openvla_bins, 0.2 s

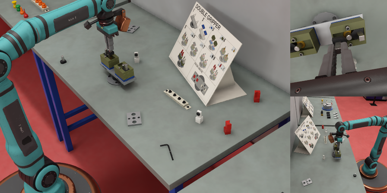R -158 -224 1867, 8 78 62, -58 -47 67, 10. Base. Camera 1119, -8 -78 -62

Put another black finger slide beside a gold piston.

128 128 128 128 128 128 1 128 128 128
